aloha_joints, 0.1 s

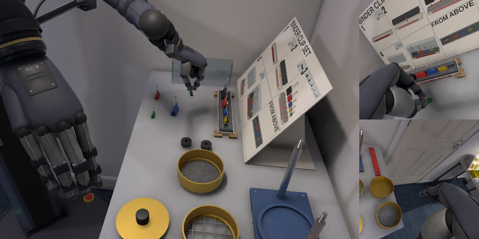R joints 77 13 -85 105 -139 95 -92, 506 43 1127, 0 0 -100, 100 0 0, 96, tips 15 -12 123, 21 106 124, 4 106 125, -13 107 122, -28 104 102. L joints -46 30 21 127 -2 -75 78, 244 485 927, 1 2 -100, -37 -93 -2, 0, tips 15 -40 124, 17 -53 126, 7 -44 69, -10 -41 61, -21 -40 55. Torso joints 870. Base. Camera 824 -30 1436, -60 49 -64, 61 79 3
[-0.795, 0.521, 0.359, 2.214, -0.032, -1.312, 1.357, 0.00, 0.015, -0.040, 0.124, 0.017, -0.053, 0.126, 0.007, -0.044, 0.069, -0.010, -0.041, 0.061, -0.021, -0.040, 0.055, 1.344, 0.233, -1.483, 1.840, -2.423, 1.653, -1.612, 1.00, 0.015, -0.012, 0.123, 0.021, 0.106, 0.124, 0.004, 0.106, 0.125, -0.013, 0.107, 0.122, -0.028, 0.104, 0.102, 0.870, 0.000, 0.000, 0.000]

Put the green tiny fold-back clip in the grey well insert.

[-0.660, 0.610, 0.296, 2.041, 0.020, -1.200, 1.275, 0.00, 0.015, -0.044, 0.123, 0.017, -0.048, 0.124, 0.007, -0.044, 0.069, -0.010, -0.041, 0.062, -0.021, -0.040, 0.055, 1.344, 0.235, -1.483, 1.843, -2.422, 1.654, -1.611, 1.00, 0.015, -0.012, 0.123, 0.021, 0.106, 0.124, 0.004, 0.106, 0.125, -0.013, 0.107, 0.122, -0.028, 0.104, 0.102, 0.870, 0.000, 0.000, 0.000]
